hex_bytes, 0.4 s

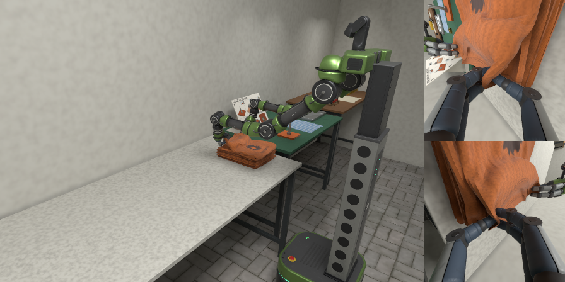R 254 751 2120, -51 63 -58, -34 -77 -54, 0, tips 0 -6 140, 12 8 144, -12 8 144. L 115 749 1933, 40 63 67, -41 77 -49, 0, tips 0 5 142, 12 -9 145, -12 -6 144. Base. Camera 1670, 1 36 93, 100 -3 0

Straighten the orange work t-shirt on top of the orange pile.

76079A8497E47F87BBFFF80080080080080080080080080076B86B83F8167E782DFFF800800800800800800800800800800800800
